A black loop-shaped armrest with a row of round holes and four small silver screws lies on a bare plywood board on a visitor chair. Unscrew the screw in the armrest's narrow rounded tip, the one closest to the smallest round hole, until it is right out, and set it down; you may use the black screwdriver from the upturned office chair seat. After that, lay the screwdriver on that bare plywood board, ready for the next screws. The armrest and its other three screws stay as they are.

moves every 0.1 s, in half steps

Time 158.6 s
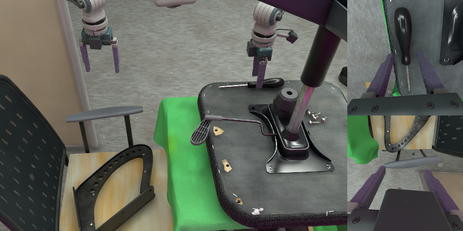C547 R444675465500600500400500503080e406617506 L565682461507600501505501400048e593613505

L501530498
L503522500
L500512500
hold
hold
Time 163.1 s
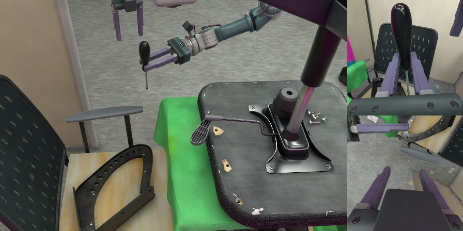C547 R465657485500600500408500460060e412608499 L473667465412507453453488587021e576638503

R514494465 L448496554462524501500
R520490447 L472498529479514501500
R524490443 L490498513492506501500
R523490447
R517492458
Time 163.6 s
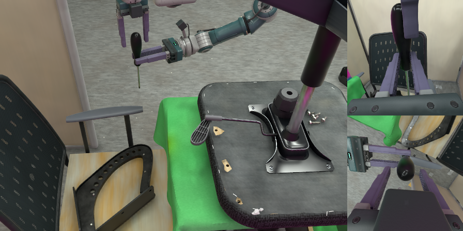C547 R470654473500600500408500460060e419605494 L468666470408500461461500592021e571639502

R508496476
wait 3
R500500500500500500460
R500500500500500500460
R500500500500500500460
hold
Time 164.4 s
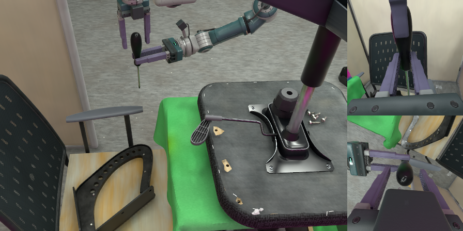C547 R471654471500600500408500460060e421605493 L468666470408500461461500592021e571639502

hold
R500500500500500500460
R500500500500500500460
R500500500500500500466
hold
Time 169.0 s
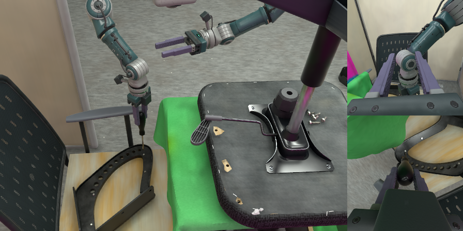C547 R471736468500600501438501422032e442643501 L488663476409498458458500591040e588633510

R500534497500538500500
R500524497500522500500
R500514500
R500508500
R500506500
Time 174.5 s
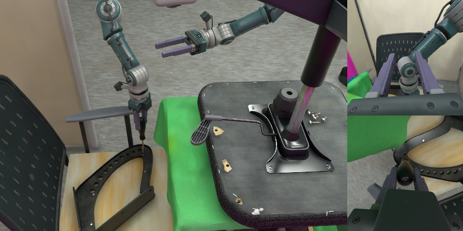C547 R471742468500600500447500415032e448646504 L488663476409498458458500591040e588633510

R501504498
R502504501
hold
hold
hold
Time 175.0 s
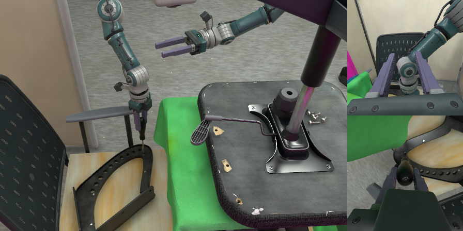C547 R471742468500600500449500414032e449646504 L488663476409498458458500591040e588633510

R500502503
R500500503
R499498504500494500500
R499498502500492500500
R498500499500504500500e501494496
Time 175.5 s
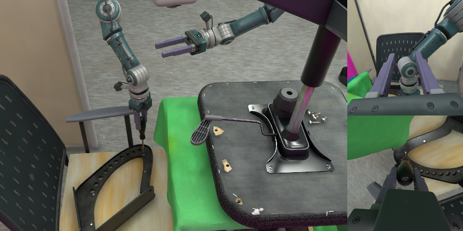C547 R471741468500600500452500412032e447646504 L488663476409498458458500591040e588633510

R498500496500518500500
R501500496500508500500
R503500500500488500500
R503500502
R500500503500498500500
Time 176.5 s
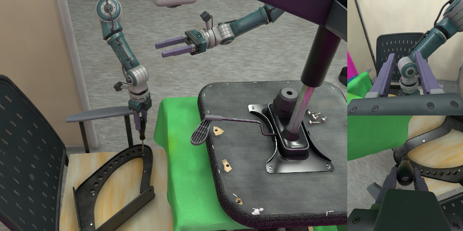C547 R471742468500600500451500413032e448645503 L488663476409498458458500591040e588633510

R502500497500510500500
R504500501500514500500
R503500502500504500500
R498500503500490500500
R496500502500484500500
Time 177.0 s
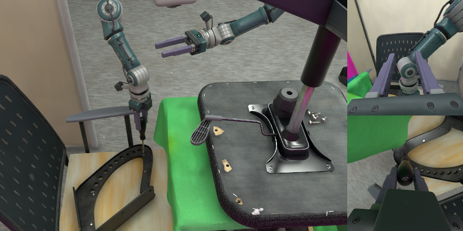C547 R471742468500600500449500414032e448645503 L488663476409498458458500591040e588633510

R496500499500498500500
R498500496500516500500
R501500496500512500500
R504500498500496500500
hold
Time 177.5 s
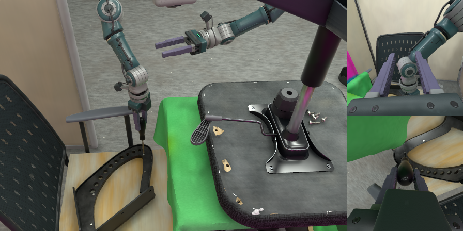C547 R471742468500600500448500414032e448645503 L488663476409498458458500591040e588633510

R500502500500498500500
hold
hold
hold
R500502500500456500500
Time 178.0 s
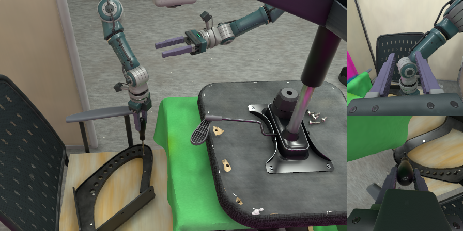C547 R471742468500600500449500414032e449646503 L488663476409498458458500591040e588633510

R502502501500410500500
R502502501500384500500
R502502501500382500500
R500502500500380500500
R500502500498382499500
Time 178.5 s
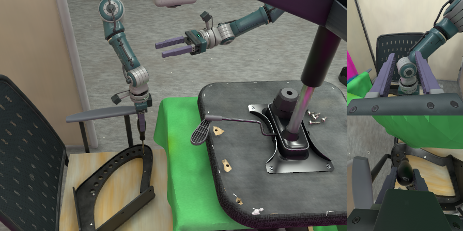C547 R471742468500600501533501406032e450645503 L488663476409498458458500591040e588633510

R499502502498380499500e499494494
R500502500498380499500
R502502501499380502500
R502502501499380502500
R500502500500382500500
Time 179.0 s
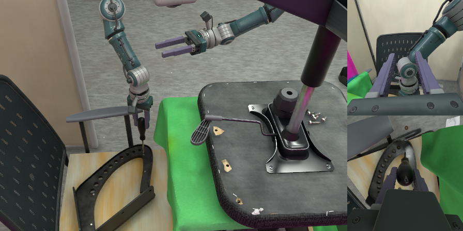C547 R471742468500600500597500477032e450644502 L488663476409498458458500591040e588633510

R498502499500388500500
R500502500500426500500
hold
R500504500498494499500
hold
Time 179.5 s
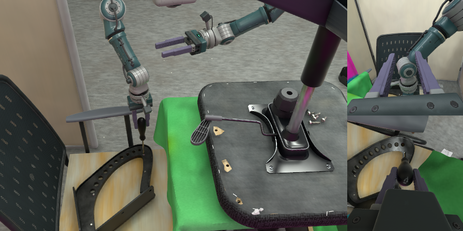C547 R471742468500600501596500529032e450644503 L488663476409498458458500591040e588633510

hold
hold
R502502501499508502500
R500500503499516502500
R500498503500514500500
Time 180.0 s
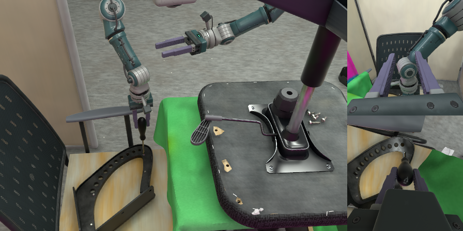C547 R471742468499600500597501524032e450644502 L488663476409498458458500591040e588633510

R499494502
R499490502500502500500
R499492502500508500500
R500494500500548500500
R501498498500592500500e498498496
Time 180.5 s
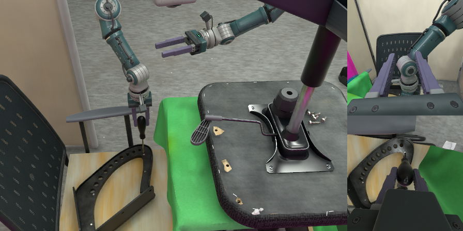C547 R471740468500600500600500503032e447643502 L488663476409498458458500591040e588633510

R500500500500618500500
R498500499500624500500
R499500502500626500500
R500500500500624500500
R500500500500624500500
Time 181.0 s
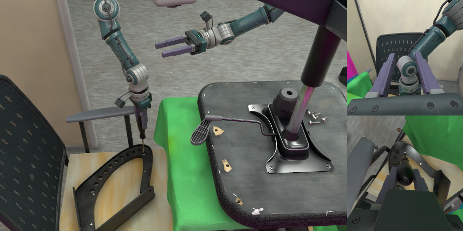C547 R471740468500600500552500414032e446644502 L488663476409498458458500591040e588633510

R500500500502624501500
R500500500502626501500e504498501
R503498500500624500500
R500498500499626502500
R500500500500624500500
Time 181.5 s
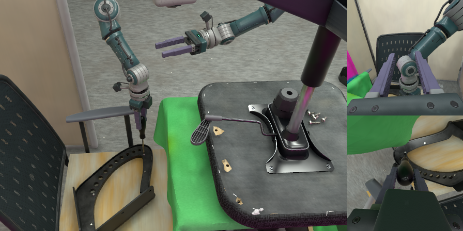C547 R471740468500600500450500414032e446645503 L488663476409498458458500591040e588633510

R500500500500624500500
R500500500500624500500
R500500500500624500500
R500500500500626500500
R500500500500626500500e502502501
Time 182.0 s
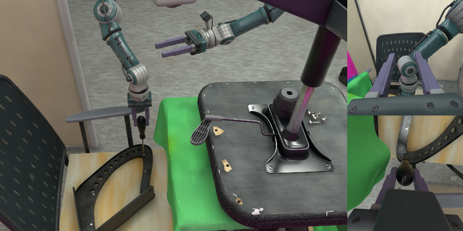C547 R471740468500600500400500502032e446647505 L488663476409498458458500591040e588633510

R501500498500624500500
R501500498500624500500
R502502501500626500500
R499502502500626500500
R500500500500616500500
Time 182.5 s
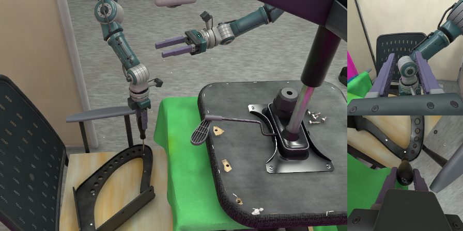C547 R471741468500600500453500588032e447648506 L488663476409498458458500591040e588633510

R498500499500578500500
hold
hold
hold
R500500500500496500500
R498502499500494500500
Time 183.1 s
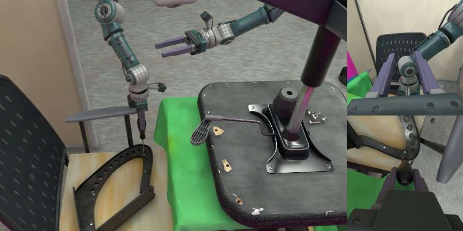C547 R471741468500600500475500597032e447648507 L488663476409498458458500591040e588633510

R498502499500502500500
R501502498500510500500
R500500500500504500500
R500500500500492500500
R497500500500496500500
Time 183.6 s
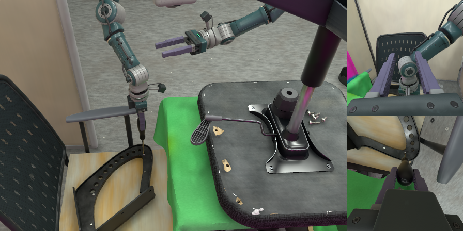C547 R471741468500600500475500597032e448648507 L488663476409498458458500591040e588633510

R498502499500506500500
R500500497500504500500
R502500497499494502500
R503500500499498502500
R503502500500506500500
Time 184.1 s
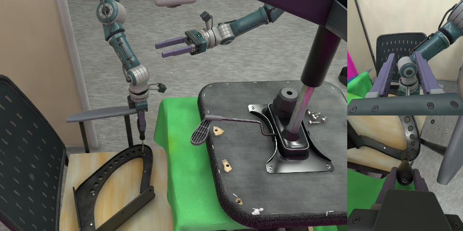C547 R471741468500600500475500597032e449648506 L488663476409498458458500591040e588633510

hold
R499504502500498500500
hold
hold
hold
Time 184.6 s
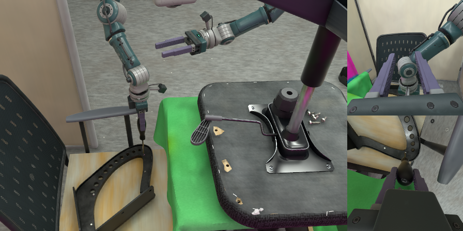C547 R471741468500600500475500597032e449648506 L488663476409498458458500591040e588633510

R500502503
R500500503e490498497
R500498503500496500500e488498496
R499498504501494498500e491498498
R499500502501502498500
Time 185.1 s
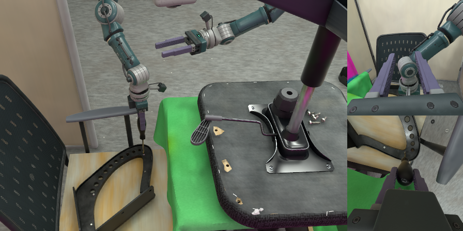C547 R471741468500600500473500596032e447648506 L488662476409498458458500591040e588633510

R497502500500512500500
R500500497500506500500
R501500498500492500500
hold
R503500500500498500500
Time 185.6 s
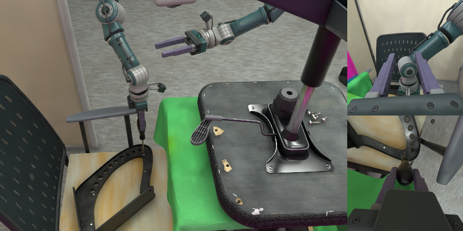C547 R471741468500600500474500596032e448648506 L488663476409498458458500591040e588633510

R503500502500508500500
R500500503500512500500
R498500503500500500500
R496500499500486500500
R497500498500492500500
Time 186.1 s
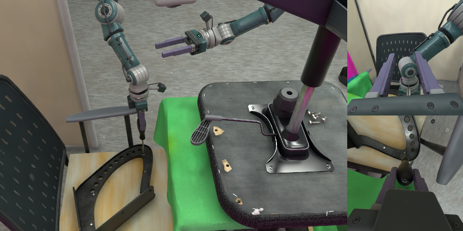C547 R471742468500600500472500596032e447648506 L488663476409498458458500591040e588633510

R501500496500506500500
R502500497500510500500
R506500499
R503498502500494500500
R499500504500488500500
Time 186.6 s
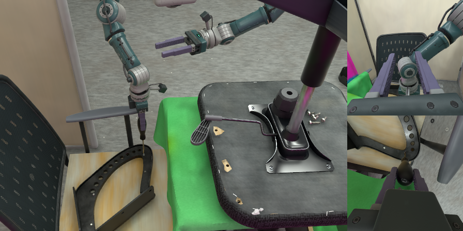C547 R471741468500600500475500597032e448648506 L488663476409498458458500591040e588633510

R496500502500498500500
R496500499500512500500
R497498498500508500500
R499500494500498500500
R500502497500494500500
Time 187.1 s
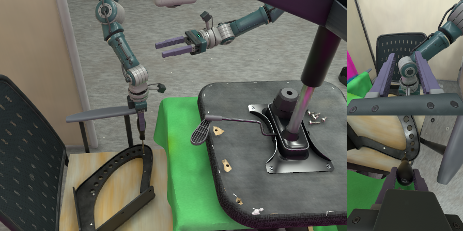C547 R471742468501600500476500597032e448648506 L488663476409498458458500591040e588633510

R503502500
R502502501
hold
hold
R500502500500454500500
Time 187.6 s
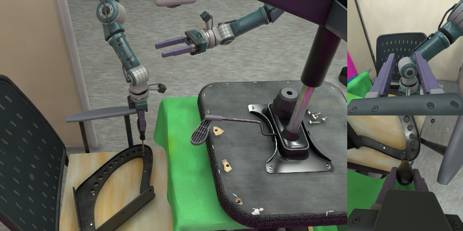C547 R471742468500600500474500596032e448648506 L488663476409498458458500591040e588633510

R500502500500404500500
R500504500500374500500
R500504500500372500500
R502504501500374500500
R500504503498372499500e495494494
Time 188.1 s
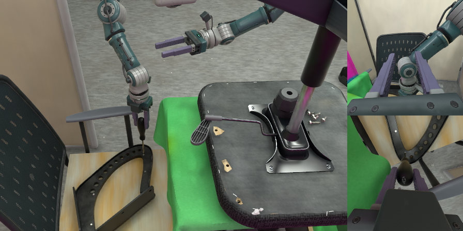C547 R471742468500600501404500528032e449647505 L488663476409498458458500591040e588633510

R500504503498370499500
R500504503498370499500
R502502501500372500500
R502502501500372500500
R500504503500372500500
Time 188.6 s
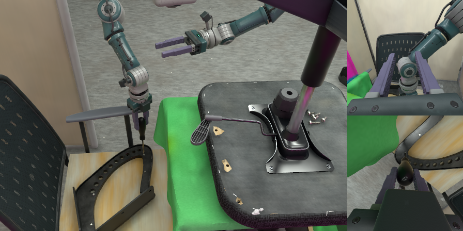C547 R471742468500600500431500427032e449646504 L488663476409498458458500591040e588633510

R500504503500374500500
R500502503500372500500
R500502503500372500500
R500502503500372500500
R499502502500372500500e499494494
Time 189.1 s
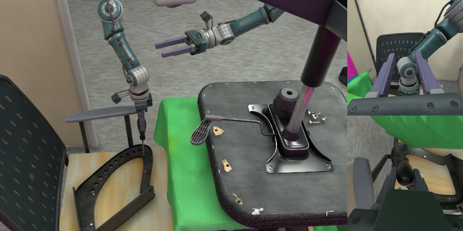C547 R471742468500600500532500405032e449646504 L488663476409498458458500591040e588633510

R499502502500372500500
R499502502500372500500
R499502502500372500500
R499502502500372500500
R499502502500372500500
